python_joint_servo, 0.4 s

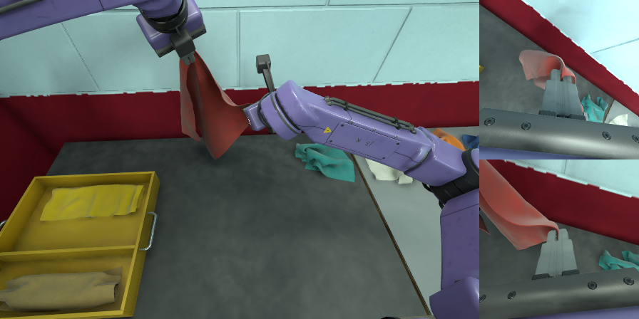R joints 82 39 110 119 12 101 15, 565 -69 285, 78 14 -61, 35 -90 25, 2. L joints 139 25 65 88 -51 -84 -71, 592 84 413, 58 -3 -81, 35 -89 28, 2. Torso joints 732. Base. Head -3 52. Camera 126 -4 642, 62 -3 -78, -5 -100 0
right.servo_j([1.427, 0.685, 1.912, 2.076, 0.214, 1.759, 0.263])
right.gripper.move(0.002)
left.servo_j([2.435, 0.444, 1.139, 1.542, -0.895, -1.466, -1.242])
left.gripper.move(0.002)
torso.move(0.732)
base.move(0.000, 0.000, 0.000)
head.move(-0.051, 0.900)

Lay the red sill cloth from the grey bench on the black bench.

right.servo_j([1.535, 0.704, 1.965, 1.910, 0.548, 1.739, -0.156])
right.gripper.move(0.004)
left.servo_j([2.332, 0.533, 1.206, 1.512, -0.851, -1.469, -1.607])
left.gripper.move(0.003)
head.move(-0.052, 0.900)
